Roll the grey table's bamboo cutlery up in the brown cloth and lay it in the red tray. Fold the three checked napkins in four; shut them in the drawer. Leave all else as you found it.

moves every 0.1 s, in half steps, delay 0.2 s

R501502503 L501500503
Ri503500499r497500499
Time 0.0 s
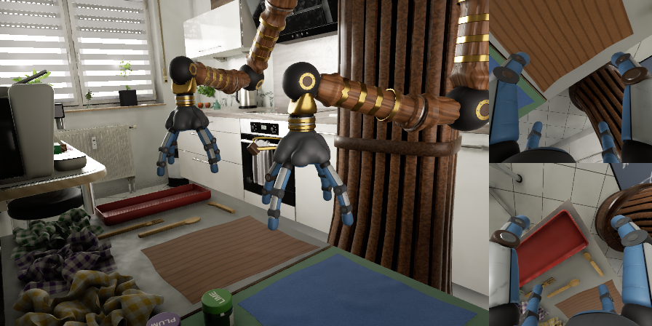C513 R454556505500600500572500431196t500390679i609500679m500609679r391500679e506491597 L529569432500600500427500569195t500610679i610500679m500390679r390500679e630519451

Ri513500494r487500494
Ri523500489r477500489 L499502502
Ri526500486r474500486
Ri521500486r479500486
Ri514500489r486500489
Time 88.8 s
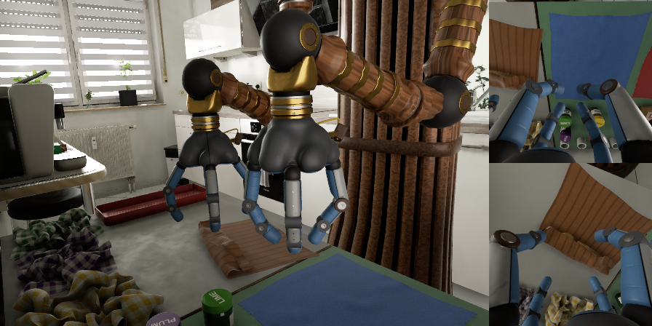C513 R478566424500600500513500401130t500425679i574500679m500575679r426500679e535517511 L515556370500600500599500485040t500530679i530499679m500470679r470500679e599512428

R505504498498518499500
R507506498500516500500
R508506497500516500500
R506506496500518500500
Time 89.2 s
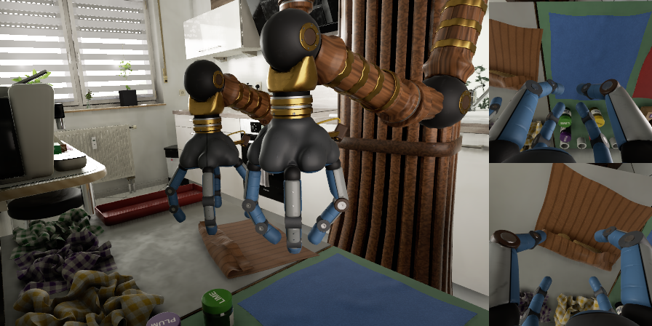C513 R479566423500600500499500400130t500425679i574500679m500575679r426500679e536517511 L515556370500600500599500485040t500530679i530499679m500470679r470500679e599512428

R503506497500518500500
R505504498500518500500
R506504496500518500500
R506506496498518499500
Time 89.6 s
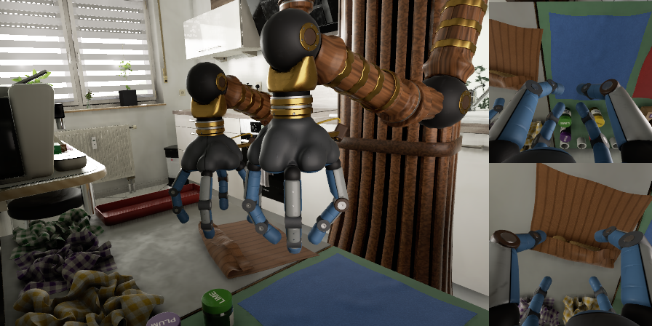C513 R480568421500600500485501401130t500425679i574500679m500575679r426500679e536516510 L515556370500600500599500485040t500530679i530499679m500470679r470500679e599512428

R505506498498518499500
R504506500500516500500
R504504500500514500500
R504502500500510500500
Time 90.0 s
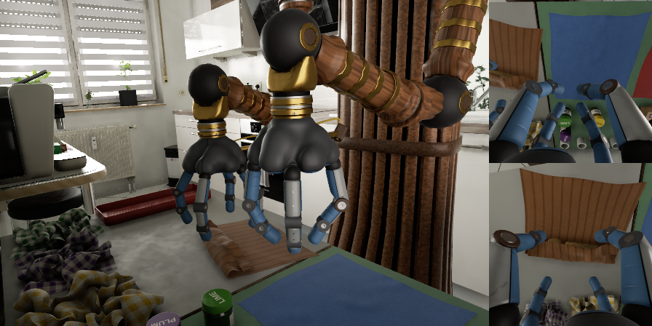C513 R482569420501600500471500404130t500425679i574500679m500575679r426500679e536516509 L515556370500600500599500485040t500530679i530499679m500470679r470500679e599512428

R502502501500506500500
R502502501
R501502503
hold
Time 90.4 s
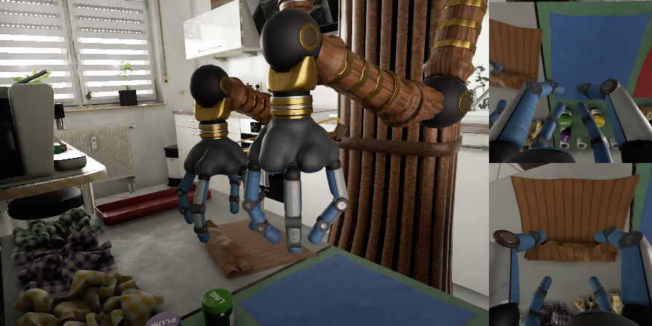C513 R482569419500600500463501407130t500425679i574500679m500575679r426500679e536516509 L515556370500600500599500485040t500530679i530499679m500470679r470500679e599512428

hold
R505500509
R510502513
R514504519
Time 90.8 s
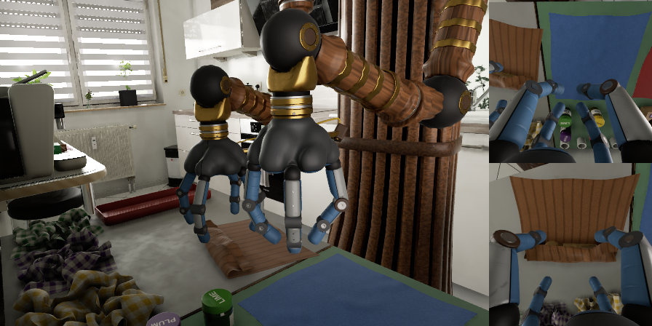C513 R483569419500600500463500407130t500425679i574500679m500575679r426500679e536516509 L515556370500600500599500485040t500530679i530499679m500470679r470500679e599512428

R517504522
R521506523
R521510523
R516512519
